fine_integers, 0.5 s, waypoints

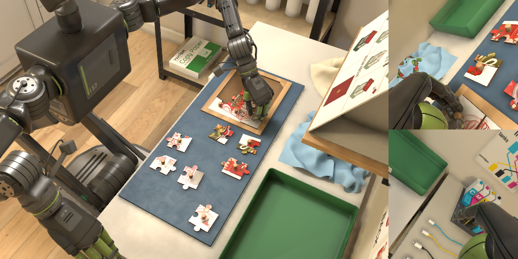R 441 -449 227, 0 0 -100, 100 0 0, 96, tips 15 -12 123, 21 106 124, 4 106 125, -13 107 122, -28 104 102. L 525 202 37, 3 -3 -100, -93 37 -4, 5, tips 15 -35 124, 24 -56 125, 7 -55 126, -10 -41 63, -22 -40 57. Base. Camera 792 -642 1010, -32 55 -77, 86 50 0
44126,-44882,22689,-22198,-22198,4,9600,1497,-1195,12309,2111,10564,12424,396,10617,12531,-1253,10667,12163,-2814,10435,10223,52537,20159,3727,-17555,25938,-713,535,1518,-3540,12420,2364,-5644,12540,656,-5507,12570,-1007,-4063,6267,-2172,-3957,5687,0,0,0

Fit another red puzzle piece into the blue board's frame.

44125,-44883,22658,-22195,-22196,8,9600,1493,-1193,12310,2113,10562,12425,394,10616,12531,-1256,10666,12164,-2816,10434,10224,52496,20164,3307,-17556,25939,-707,0,1517,-3852,12343,2301,-5485,12446,643,-5331,12453,-1012,-4070,6242,-2147,-3958,5687,4,-7,-2
